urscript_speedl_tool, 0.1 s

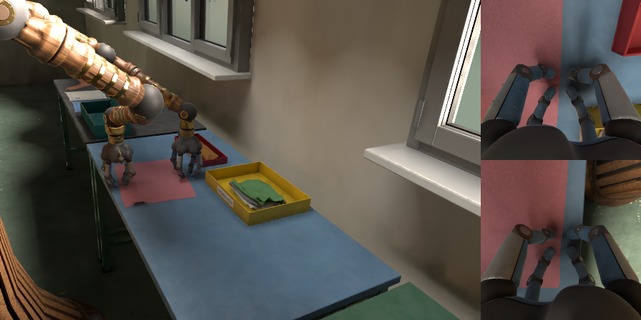R -465 790 1513, 0 100 0, -93 0 36, 40, tips 0 -28 178, 29 0 179, 0 31 179, -31 0 178. L -195 789 1634, 0 100 0, 37 0 93, 41, tips 0 30 179, 31 1 178, 0 -30 178, -30 0 179. Base. Camera 808, 2 40 92, 100 -6 0

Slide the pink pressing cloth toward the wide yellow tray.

speedl(in_tool([-0.018, -0.005, 0.000, 0.00, 0.00, 0.00]), a=5) # right
rq_move(214) # right
set_thumb([0.000, 0.014, -0.001]) # right
set_index([-0.014, 0.001, 0.000]) # right
set_middle([0.000, -0.016, 0.000]) # right
set_ring([0.012, 0.001, 0.000]) # right
speedl(in_tool([0.003, -0.007, -0.007, 0.00, 0.00, 0.00]), a=5) # left
rq_move(212) # left
set_thumb([0.000, -0.010, -0.002]) # left
set_index([0.000, 0.000, 0.000]) # left
set_middle([-0.007, 0.018, 0.006]) # left
set_ring([0.014, 0.000, 0.000]) # left
set_base([0.000, 0.000, 0.00])
